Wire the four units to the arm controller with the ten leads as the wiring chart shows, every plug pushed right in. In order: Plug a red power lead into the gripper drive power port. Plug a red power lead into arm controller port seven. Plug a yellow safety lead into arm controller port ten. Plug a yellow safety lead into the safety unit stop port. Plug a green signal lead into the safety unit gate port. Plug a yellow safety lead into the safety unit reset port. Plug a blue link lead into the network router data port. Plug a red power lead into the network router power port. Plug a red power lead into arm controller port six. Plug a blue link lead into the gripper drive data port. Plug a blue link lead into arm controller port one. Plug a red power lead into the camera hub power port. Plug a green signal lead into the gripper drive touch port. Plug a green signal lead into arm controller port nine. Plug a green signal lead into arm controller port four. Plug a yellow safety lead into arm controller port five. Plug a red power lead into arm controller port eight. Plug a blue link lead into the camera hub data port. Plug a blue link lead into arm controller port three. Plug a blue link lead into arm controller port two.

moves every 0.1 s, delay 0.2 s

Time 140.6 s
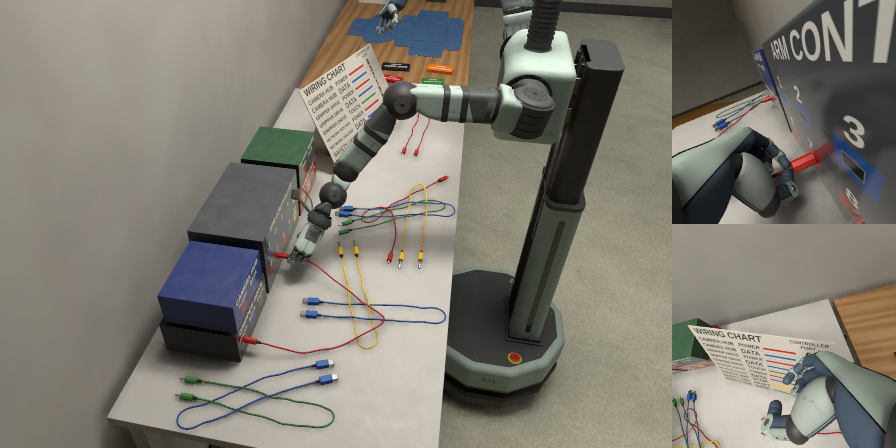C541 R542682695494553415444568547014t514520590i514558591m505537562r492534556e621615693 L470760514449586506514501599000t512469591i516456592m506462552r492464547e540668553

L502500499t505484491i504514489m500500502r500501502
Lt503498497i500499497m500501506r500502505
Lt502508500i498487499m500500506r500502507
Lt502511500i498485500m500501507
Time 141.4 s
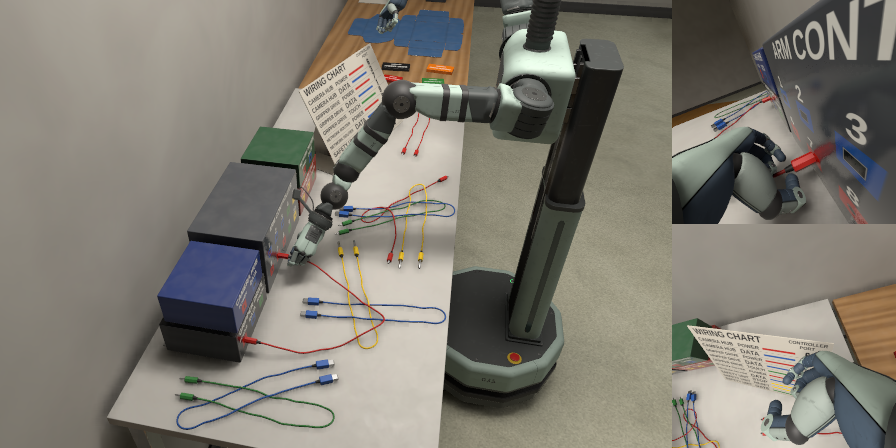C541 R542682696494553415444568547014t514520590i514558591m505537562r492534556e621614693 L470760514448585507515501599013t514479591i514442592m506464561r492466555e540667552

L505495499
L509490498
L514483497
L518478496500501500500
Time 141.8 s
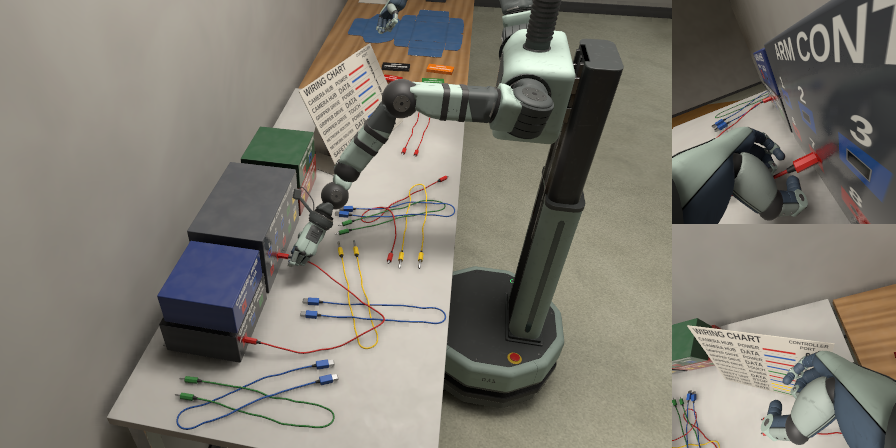C541 R542682695494553415444568547014t514520590i514558591m505537562r492534556e621614693 L471759514448585507515501599015t514480591i514441592m506463562r492466556e541664552

L518477497500503500500
L516478498501506500500
L511481499501511500500
L507484501500515501500
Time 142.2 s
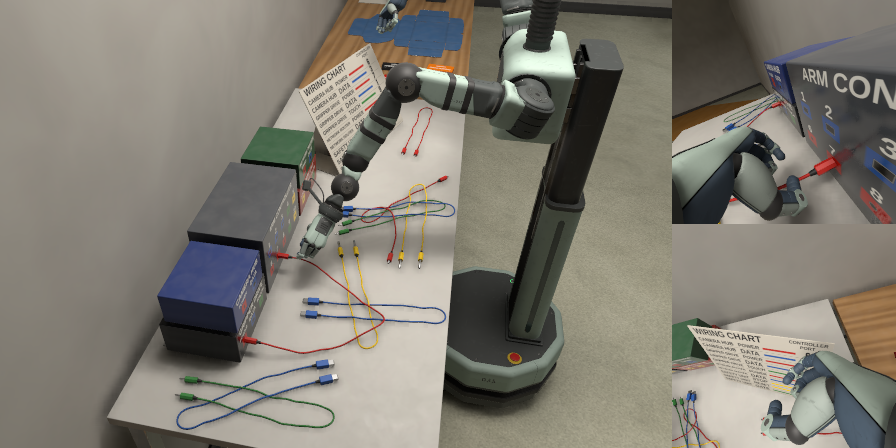C541 R542682695494553415444568547014t514520590i514558591m505537562r492534556e621614693 L477751513448585508517501598015t514480591i514441592m506463562r492466556e543655552

L506487503500517501500
L506489503501518500500
L506490505501518500500e504489491
L507490506501517500500
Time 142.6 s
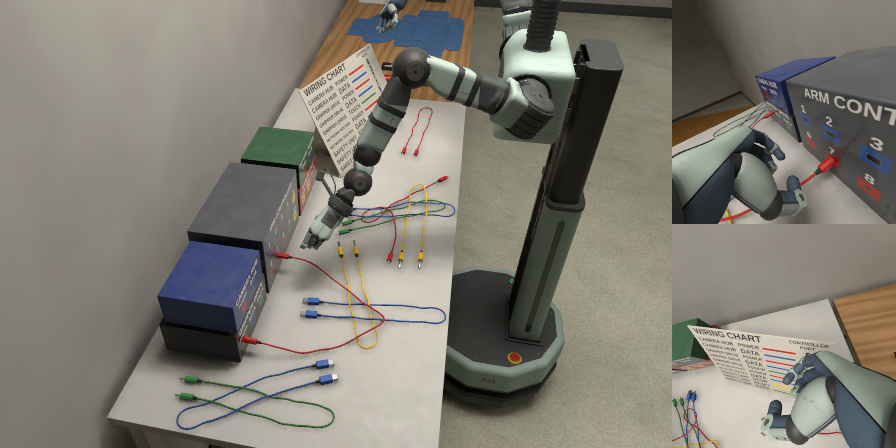C541 R542682695494553415444568547014t514520590i514558591m505537562r492534556e621614693 L481743515451585521541501591015t514480591i514441592m506463562r492466556e546644547

L508490506501517500500
L508492506501518501500
L508493507501518501500
L509493507501518500500
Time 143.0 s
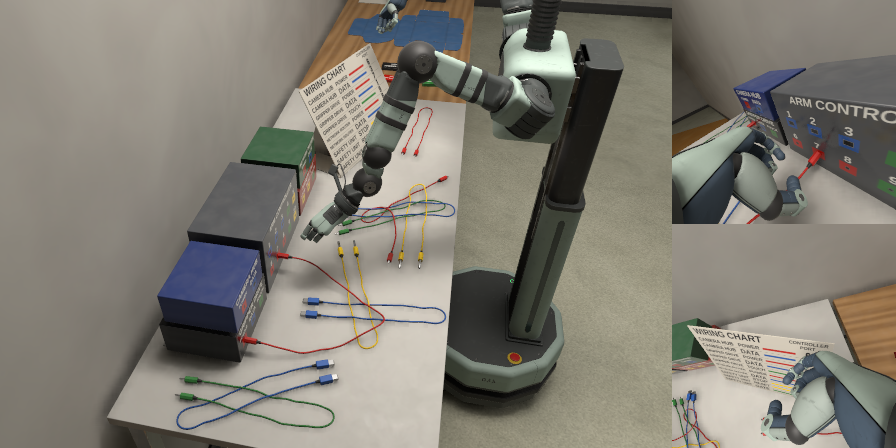C541 R542682695494553415444568547014t514520590i514558591m505537562r492534556e621614693 L484739517457584533561500579015t514480591i514441592m506463562r492466556e548640544

L509493507501518500500
L508494508501518500500
L508495508501518500500
L508495508501518500500
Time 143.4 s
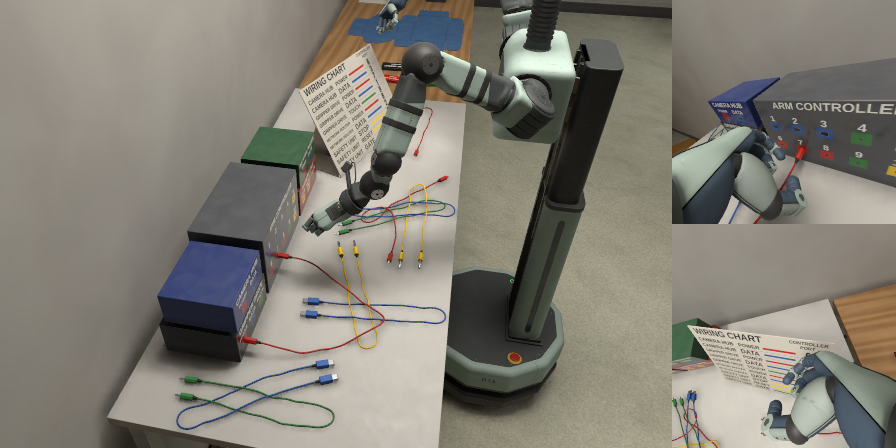C541 R542682695494553415444568547014t514520590i514558591m505537562r492534556e621614693 L488736521467584544580500560015t514480591i514441592m506463562r492466556e549639537

L508496507501518500500
L507496506502518500500
L506496505502518500500
L506497505501517500500
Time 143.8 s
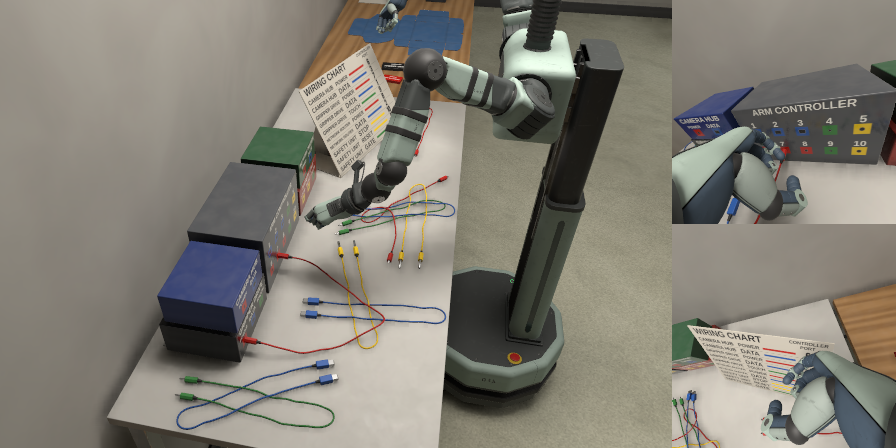C541 R542682695494553415444568547014t514520590i514558591m505537562r492534556e621614693 L491734525480583552593500535015t514480591i514441592m506463562r492466556e550640531

L505498504501517500500
L504497503501516500500
L503497502501512500500
L502499502501508500500
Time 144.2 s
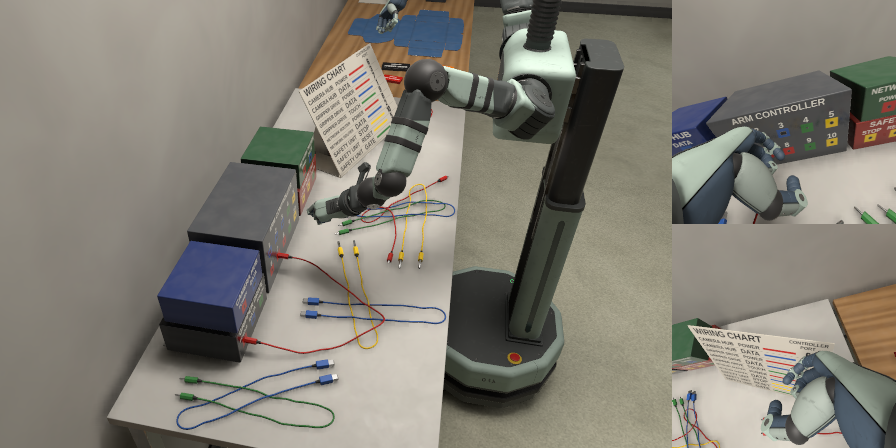C541 R542682695494553415444568547014t514520590i514558591m505537562r492534556e621614693 L494733528495582556600500509015t514480591i514441592m506463562r492466556e550643525

L502499501
hold
hold
hold
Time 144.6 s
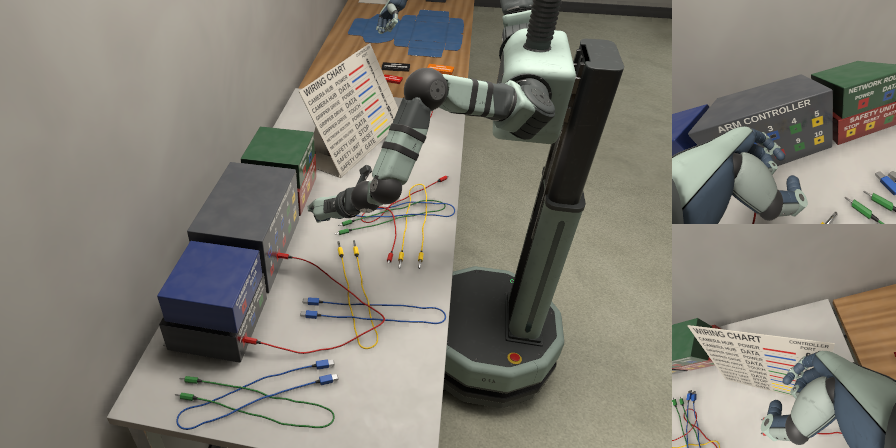C541 R542682695494553415444568547014t514520590i514558591m505537562r492534556e621614693 L495733528503582557600500496015t514480591i514441592m506463562r492466556e550646522

B496500500
B483500500
B468500500
L507496499 B459500500
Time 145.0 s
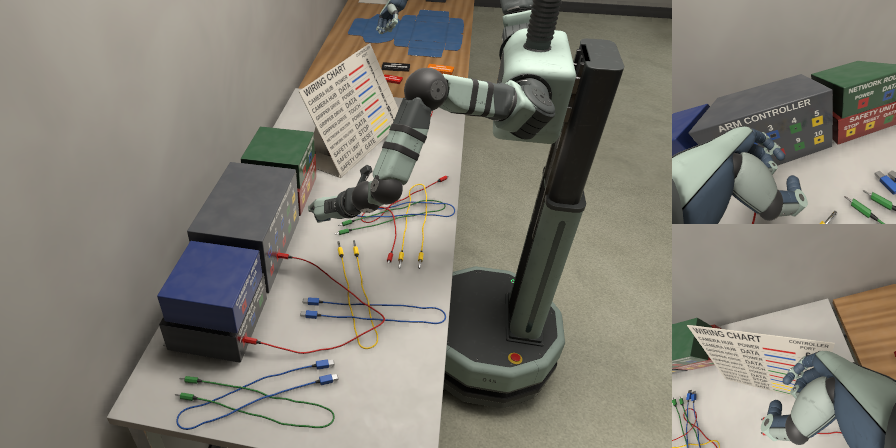C541 R542683695494553415444569547014t514520590i514558591m505537562r492534556e622614693 L495733528503582557600500496015t514480591i514441592m506463562r492466556e550646522

B458500500
B466500500
B482500500
hold
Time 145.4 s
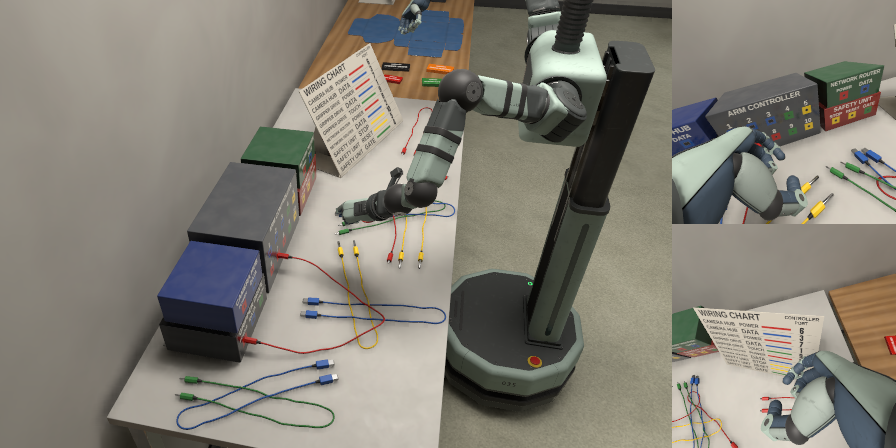C541 R562681691493553416444568547014t514520590i514558591m505537562r492534556e638614689 L515731524502582558600501496015t514480591i514441592m506463562r492466556e566645519

hold
L496502501
hold
hold
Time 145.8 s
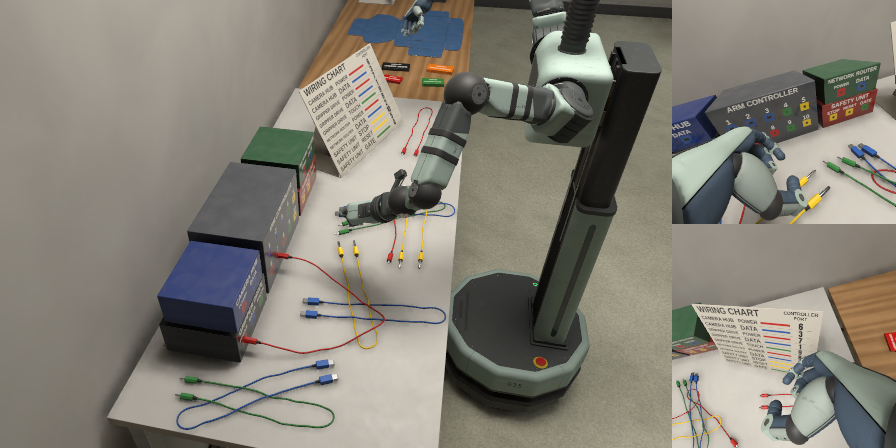C541 R561683691494553415445569547014t514520590i514558591m505537562r492534556e641614688 L514733524503582557600499496015t514480591i514441592m506463562r492466556e570646518

hold
hold
hold
hold
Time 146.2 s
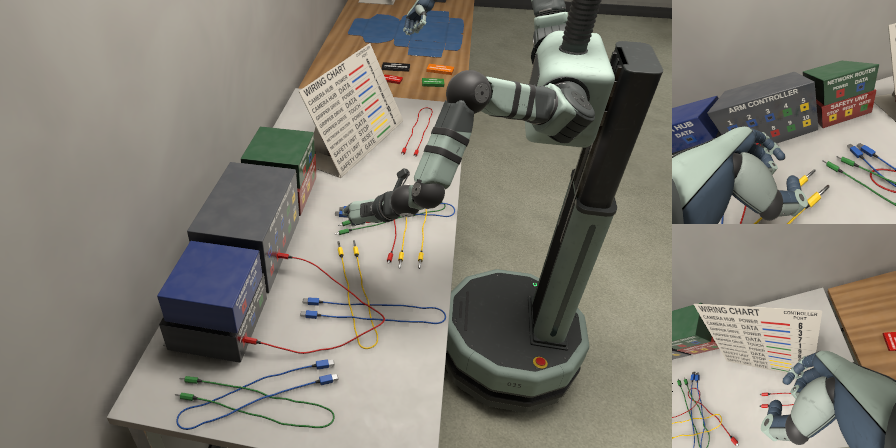C541 R563682691493553415444568547014t514520590i514558591m505537562r492534556e642614688 L516732524502582557600500496015t514480591i514441592m506463562r492466556e570645518

L501505500
L502512500
L502522500
L500531501
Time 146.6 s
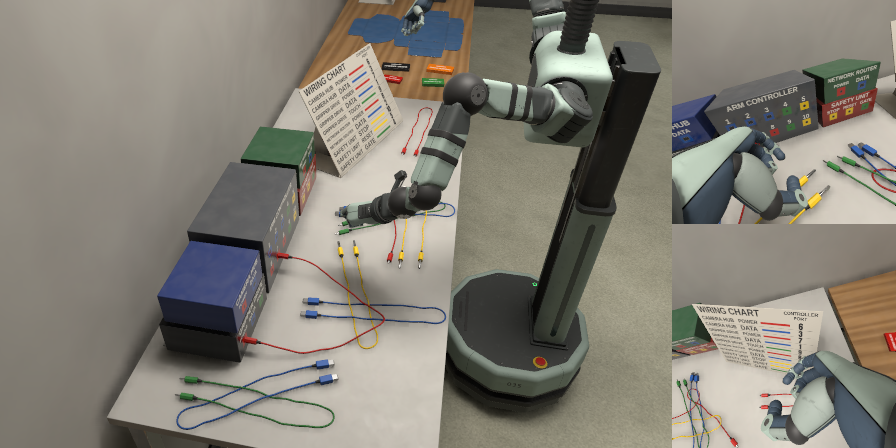C541 R562682691494553415444568547014t514520590i514558591m505537562r492534556e642614688 L515734524502582557600500496015t514480591i514441592m506463562r492466556e570646518

L499535501
L499533501
L501523500
L502513500
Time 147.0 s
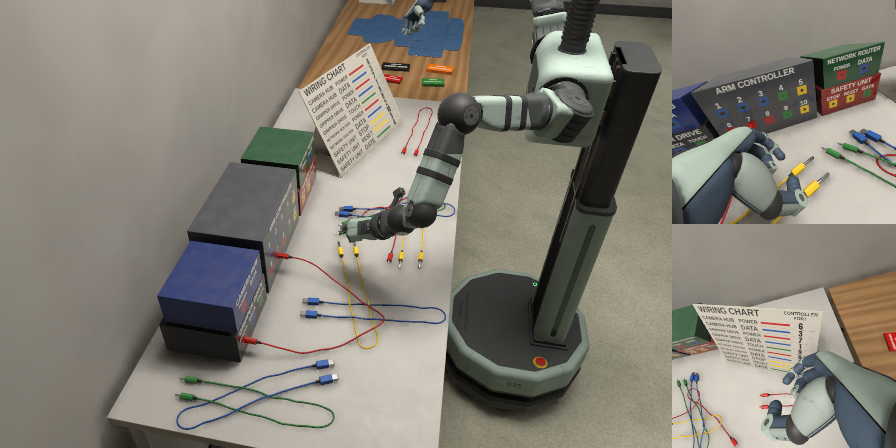C541 R562682691494553415444568547014t514520590i514558591m505537562r492534556e642614688 L515748524503582557600500496015t514480591i514441592m506463562r492466556e567657516

L502505500
L501501500
hold
hold
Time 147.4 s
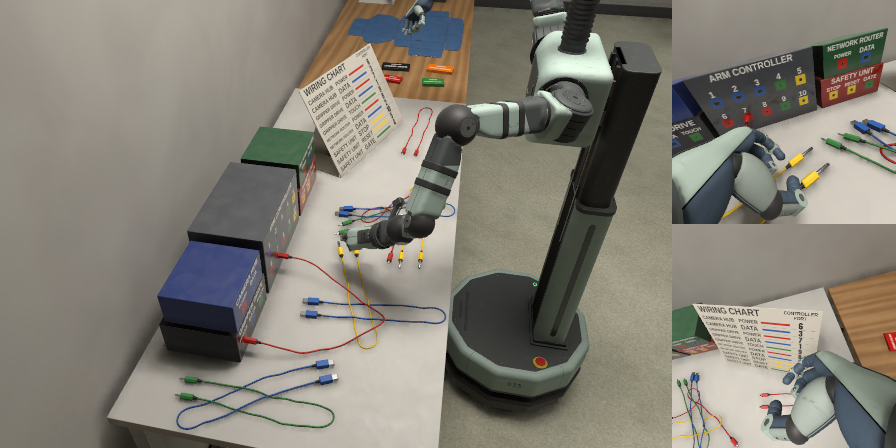C541 R562682691494553415444568547014t514520590i514558591m505537562r492534556e642614688 L515754524502582557600500496015t514480591i514441592m506463562r492466556e567663514

hold
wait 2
L502499501
hold
hold
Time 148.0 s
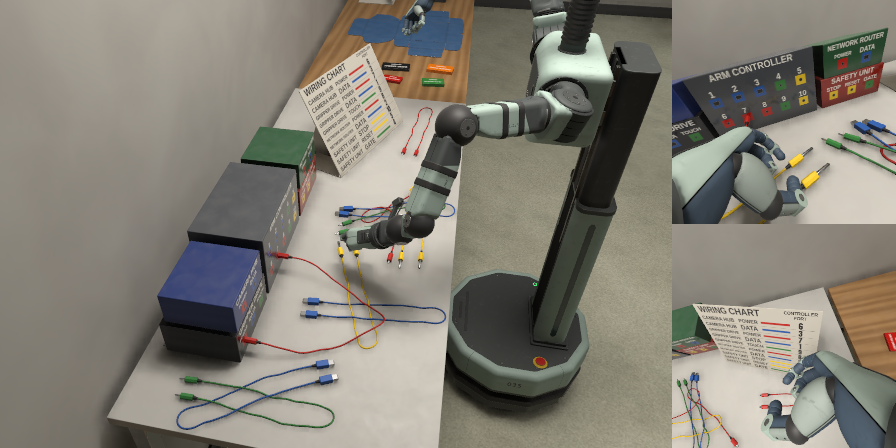C541 R562682691494553415444568547014t514520590i514558591m505537562r492534556e642614688 L515754524502582557600500496015t514480591i514441592m506463562r492466556e567663514

hold
L495504501500501500500t500499500i500501500
L488510503t500495498i501505498m500500499r500500499
L481516504500501500500t500499499i500501499m499500500r500500499
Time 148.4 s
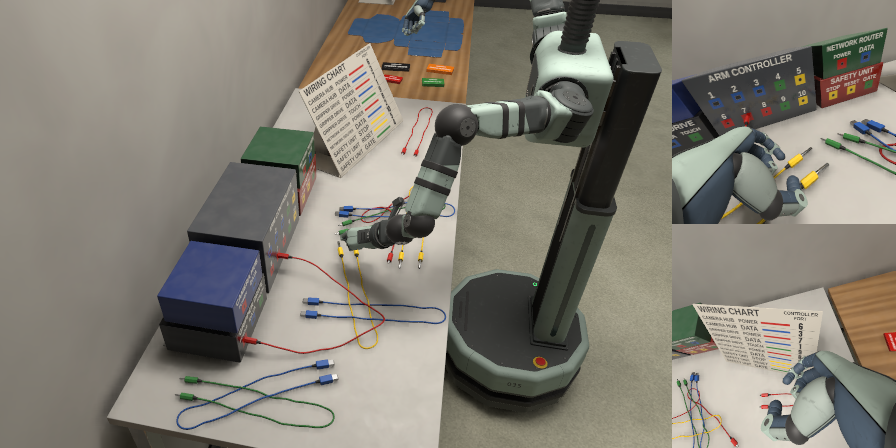C541 R562682691494553415444568547014t514520590i514558591m505537562r492534556e642614688 L514755525503582557600500495015t514479591i514441592m506463562r492466556e566664514

L477520504t500495499i500504499m500500499r500500499
L482521503t500501501i500499501m500500501r500500501
L489521502500500501500r500500501
L496518501
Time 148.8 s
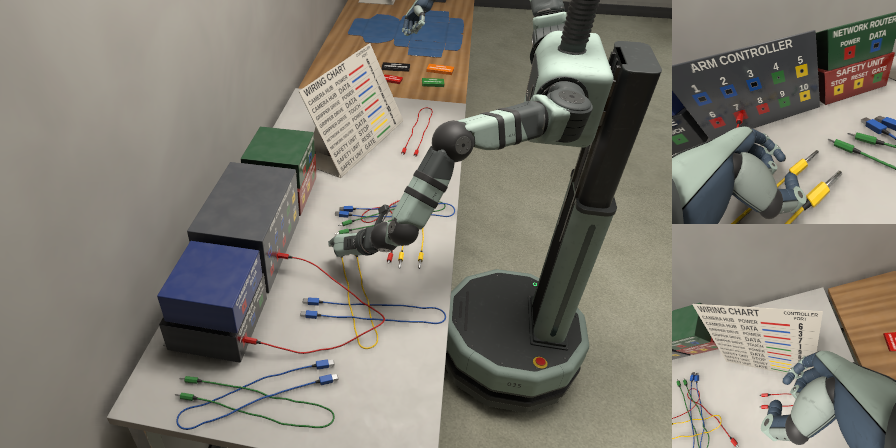C541 R562682691494553415444568547014t514520590i514558591m505537562r492534556e642614688 L506762527504582557600500494009t514476590i515445591m505463561r492466555e566673514

L500515500
L501510500
L501505500
L501501500
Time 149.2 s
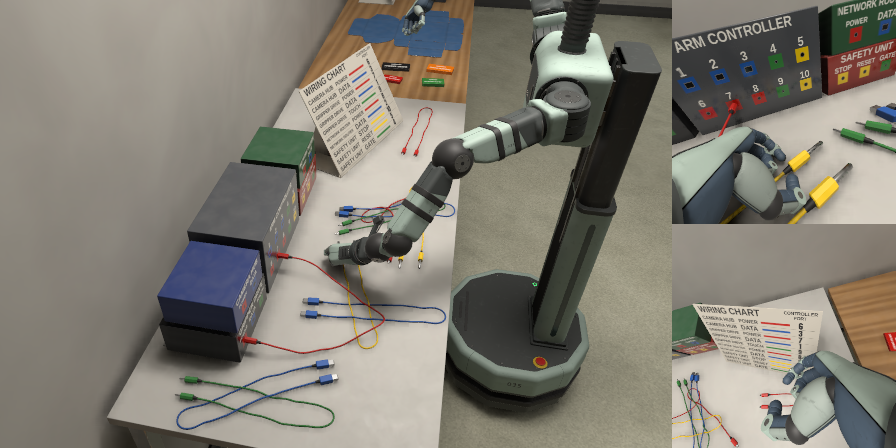C541 R562682691494553415444568547014t514520590i514558591m505537562r492534556e642614688 L503770527503582557600500494012t514478591i515443591m505463563r492466556e567684513

hold
hold
hold
L502500501
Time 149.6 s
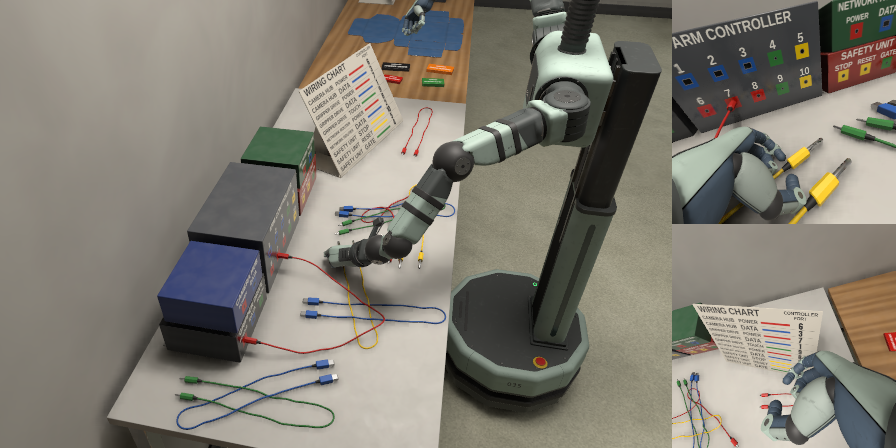C541 R562682691494553415444568547014t514520590i514558591m505537562r492534556e642614688 L503771527503582557600500494012t514478591i515443591m505463563r492466556e567685513

L502501501
L501501500
Lt500501500
hold
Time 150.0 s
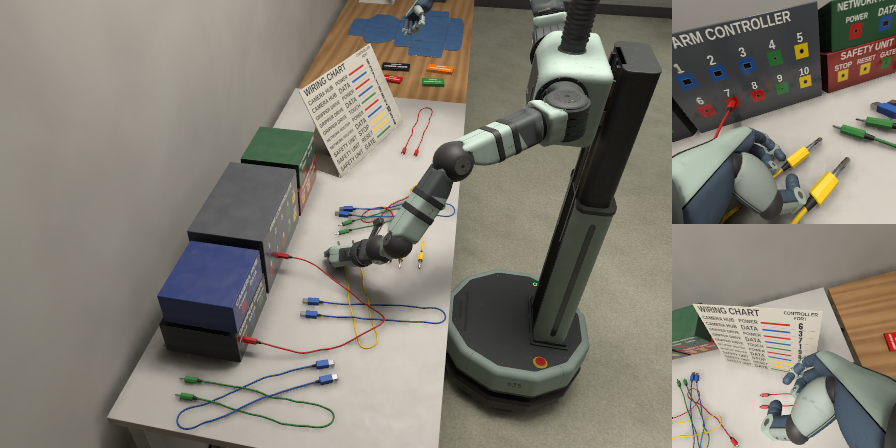C541 R562682691494553415444568547014t514520590i514558591m505537562r492534556e642614688 L503771527503582557600500494012t514478590i515443591m505463563r492466556e567685513

hold
Li499499500
L502500500
L502499500i499499501
L501498500t500497500i500503500
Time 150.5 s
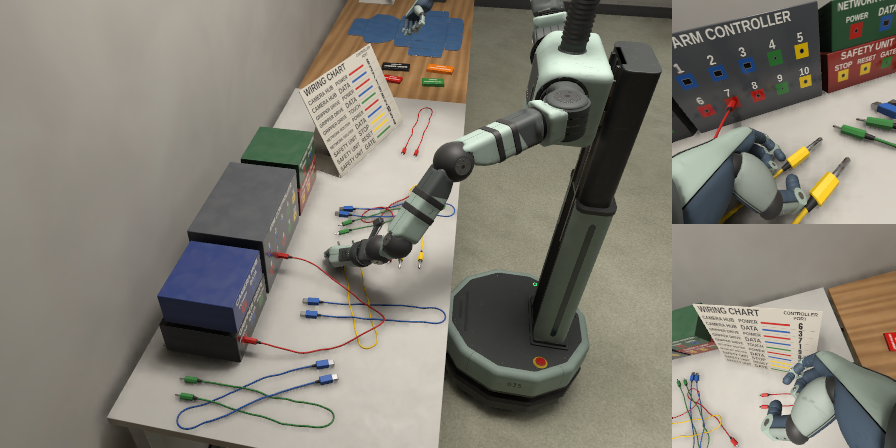C541 R562682691494553415444568547014t514520590i514558591m505537562r492534556e642614688 L503771527503582557600500494012t515478590i514443591m505463563r492466556e568686513

Lt500495500i501505500
Li501505500
Li501505500
Li500505500
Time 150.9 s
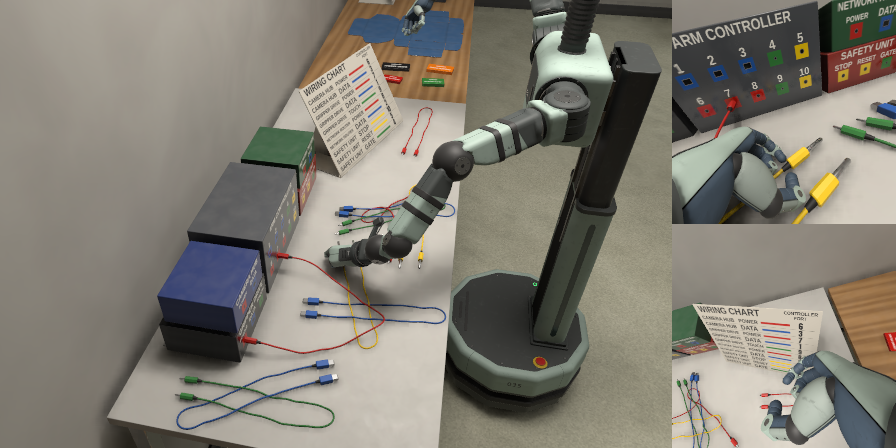C541 R562682691494553415444568547014t514520590i514558591m505537562r492534556e642614688 L503771527503582557600500494008t515475590i515446591m505463563r492466556e567685513

Lt500499500i500505500
Lt500498500i500505500
Lt500497500i501505500
Lt500499500i500501500
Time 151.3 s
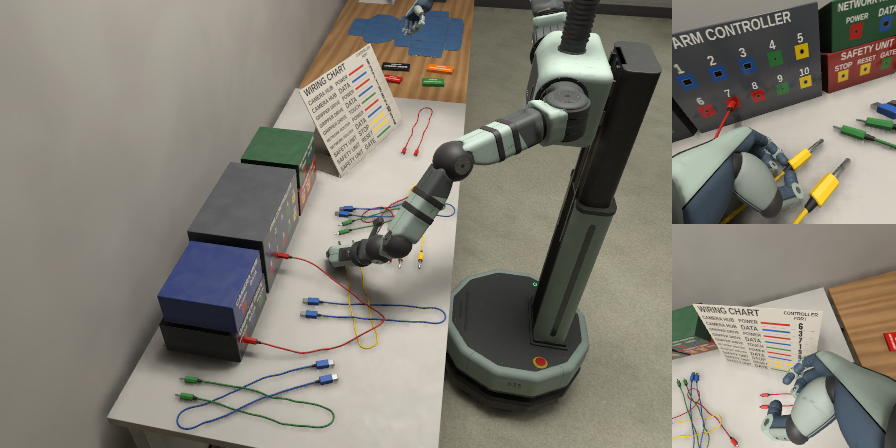C541 R562682691494553415444568547014t514520590i514558591m505537562r492534556e642614688 L503771527503582557600500494003t515473590i515452592m505463563r492466556e567685513

Lt501497498i501503497m500500499r500500499
Lt501494496i501507495m500500497r500500497
Lt501491495i502509494
Lt501491496i502508496m500500497
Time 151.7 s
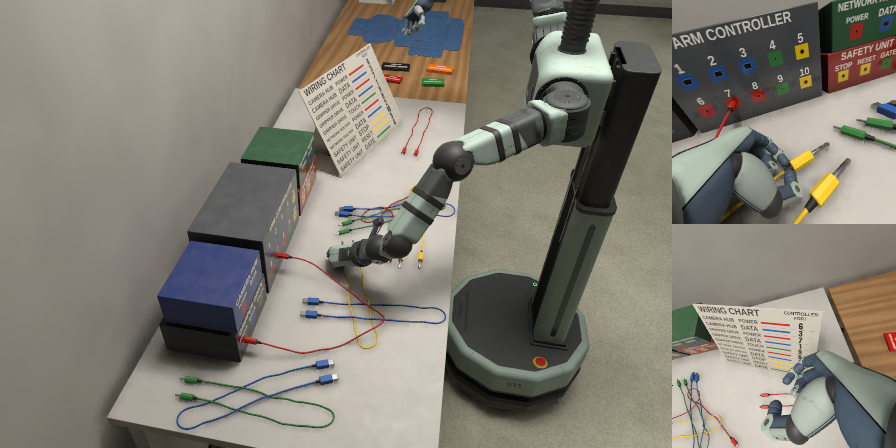C541 R562682691494553415444568547014t514520590i514558591m505537562r492534556e642614688 L503771527503582557600500494001t515472590i516454592m505463562r492466555e567685513

L501497501m500500497r500500498
L501493501r500500498
L501489500t501491496i502509495m500500497r500500498
L501486500i502509495r500500498
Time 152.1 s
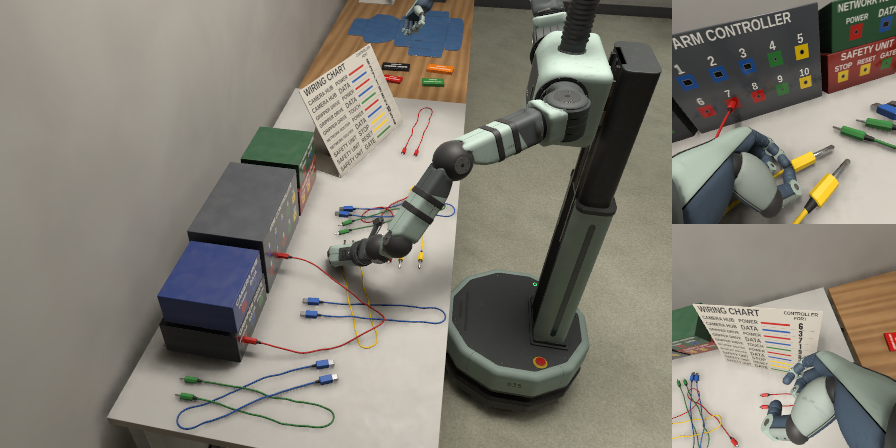C541 R562682691494553415444568547014t514520590i514558591m505537562r492534556e642614688 L503770527503582557600500494000t515470590i516455591m505463558r492466552e567685513

L502482500
L502482500t501490496i502509495m500500498r500500498
L501486501
L501492500
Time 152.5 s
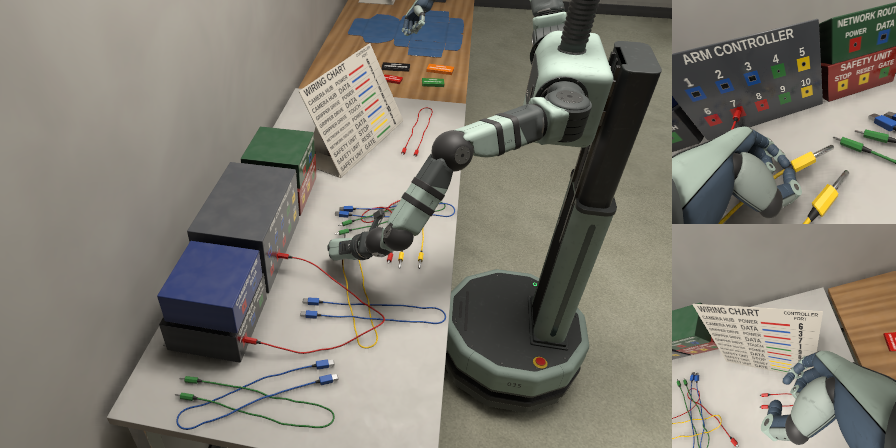C541 R562682691494553415444568547014t514520590i514558591m505537562r492534556e642614688 L503764527503582557600500494000t515470590i516456591m506463555r492466550e566679514

L501496500t501490495i502510494m500499498r500499499
hold
hold
L501495501
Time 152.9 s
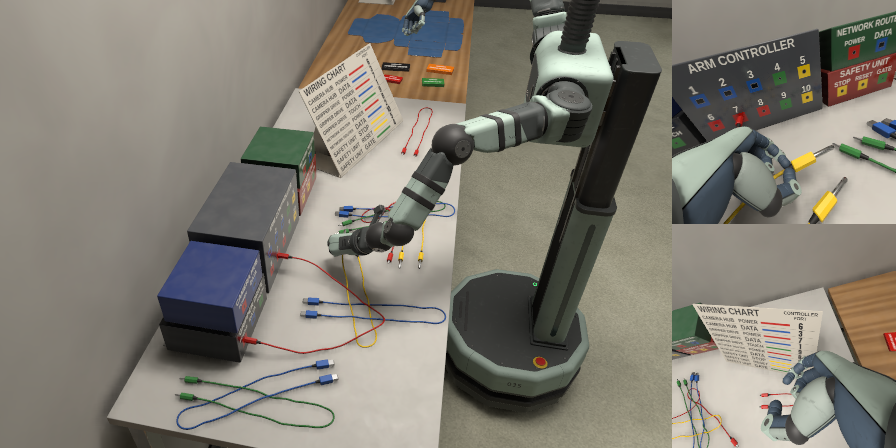C541 R562682691494553415444568547014t514520590i514558591m505537562r492534556e642614688 L504761527503582557600500494000t515470591i516456592m506462553r492466548e566675514

L501490501500498499500r500499499
L500486504500494497500
L500484506499490496500
L500485509499487495500
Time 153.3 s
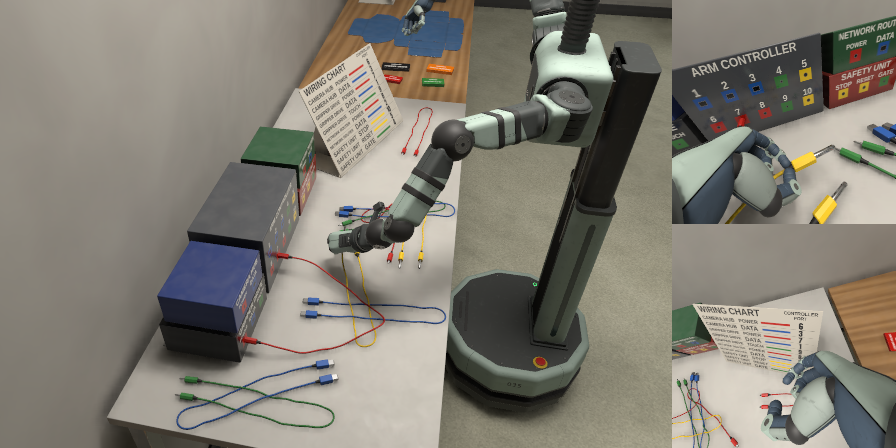C541 R562682691494553415444568547014t514520590i514558591m505537562r492534556e642614688 L503758527503582558600499497000t515470591i516456592m506462552r492465547e566672515

L501487510500485494500
L500490510500484494500e498478521
L500491510501483493500e499479523
L500492510501483493500
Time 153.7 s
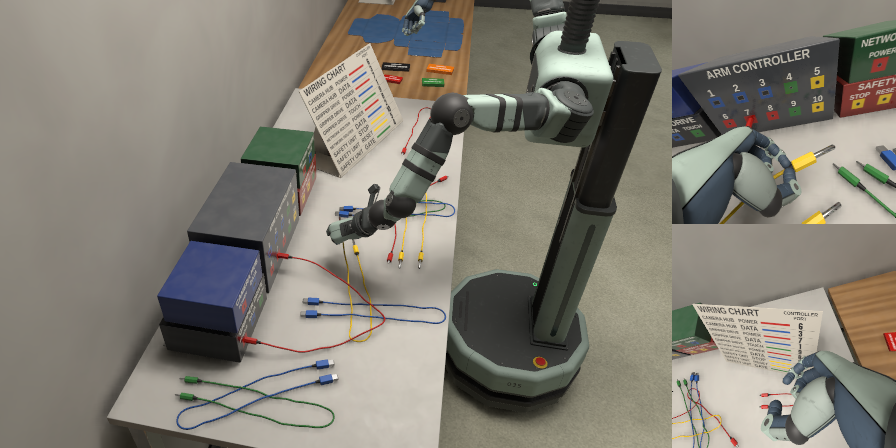C541 R562682691494553415444568547014t514520590i514558591m505537562r492534556e642614688 L503752531498582558598491518000t515470591i516456592m506462552r492464547e565660521

L500493510501484494500
L501495511502484495500
L500496511503483495500
L500497511503483494500
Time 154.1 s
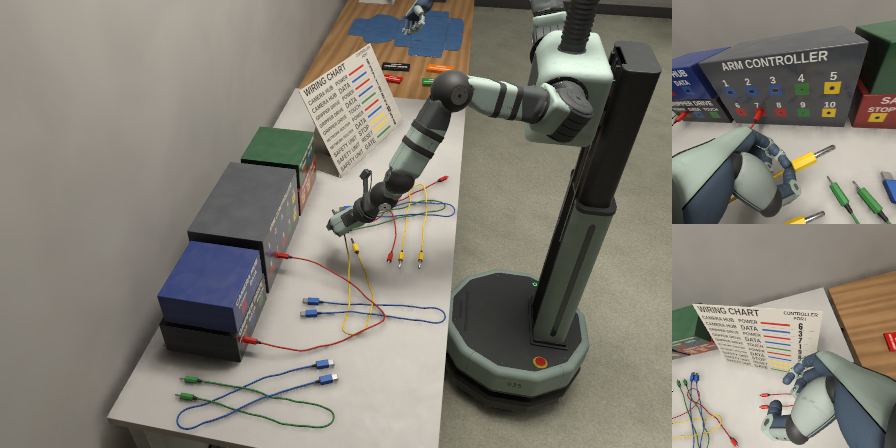C541 R562682691494553415444568547014t514520590i514558591m505537562r492534556e642614688 L502750536491581558589480541000t514470591i516456592m506462552r492464547e565651530

L500499511504484494500
L499500511504484495500
L500502510504484496500
L500503510505483496500
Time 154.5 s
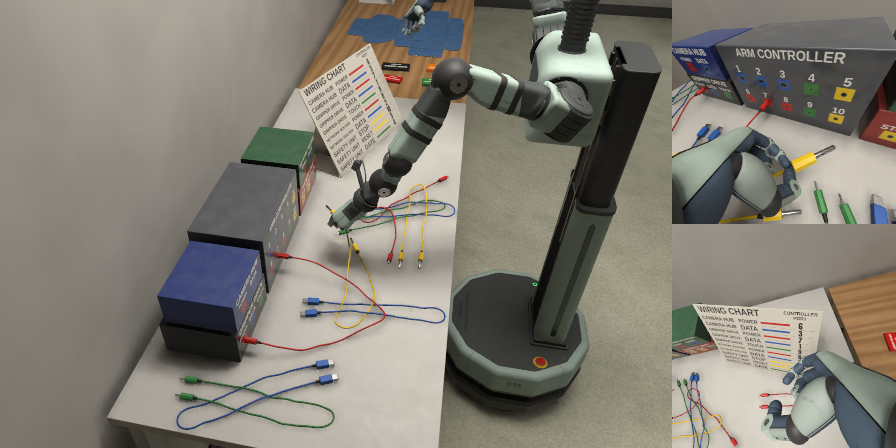C541 R562682691494553415444568547014t514520590i514558591m505537562r492534556e642614688 L501749542482578559571469563000t514470591i516456592m506462552r492464547e566646537

L500504511505483496500
L500505511506484497500
L500507510506484498500
L500509510506484498500
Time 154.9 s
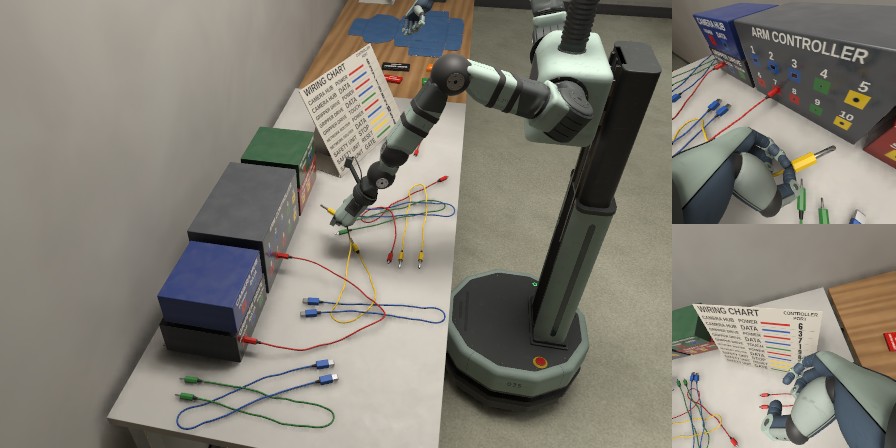C541 R562682691494553415444568547014t514520590i514558591m505537562r492534556e642614688 L500751547471575560551459576000t514470591i516456592m506462552r492464547e566646540

L500509510506484498500
L500510510506483499500
L499511510506484500500
L495510508505488500500
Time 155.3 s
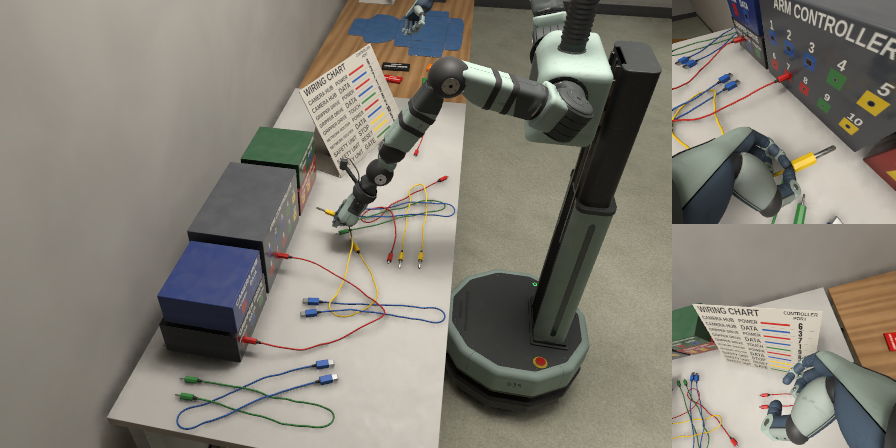C541 R562682691494553415444568547014t514520590i514558591m505537562r492534556e642614688 L500755550460571558532452581000t514470591i516456592m506462552r492464547e565649542

L491509507503491499500
L487507505502495500500
L484504504
L487502503
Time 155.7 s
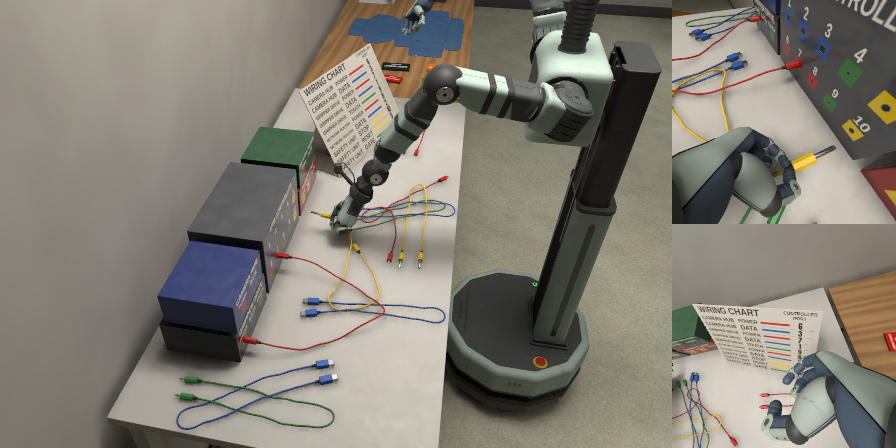C541 R562682691494553415444568547014t514520590i514558591m505537562r492534556e642614688 L496759554451568555518446582000t514470591i516456592m506462552r492464547e563654545

L492501502500500500500
hold
L500500499
hold
